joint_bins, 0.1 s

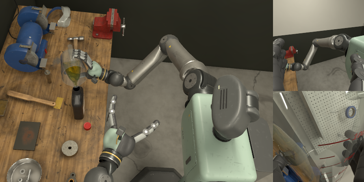R joints 30 70 -78 101 71 -9 78, 618 -438 275, 93 -5 35, -35 -32 88, 101, tips 0 -61 145, 23 59 147, 0 58 147, -23 58 147. L joints 139 48 -131 123 37 43 -154, 347 -30 588, -38 -92 -7, -92 39 -8, 126, tips 0 76 145, 23 -74 147, 0 -74 147, -23 -74 147. Torso joints 855. Camera 424 362 1335, -9 -53 -84, -99 -2 12

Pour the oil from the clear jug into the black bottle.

128 128 128 128 128 129 127 175 128 128 128 128 128 128 128 128 128 128 128 128 128 128 128 128 128 128 128 255 128 128 128 128 128 128 128 128 128 128 128 128 128
